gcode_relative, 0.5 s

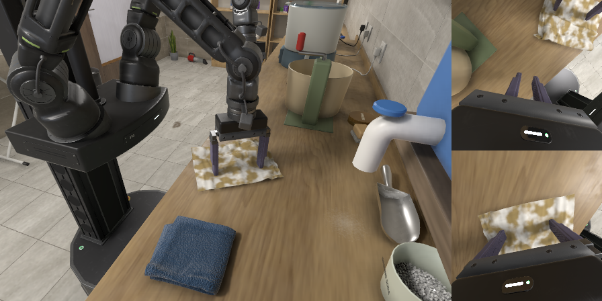R 523 -111 893, 0 0 -100, -82 -57 0, 110. L 467 163 983, 15 -22 -96, -82 -57 0, 29. Camera 648 -600 1296, -25 78 -58, 95 32 2

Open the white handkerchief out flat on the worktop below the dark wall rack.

T1 G91 G1 X-11.7 Y9.1 Z0.0 A0.0 B0.0 C17.6 S109.6
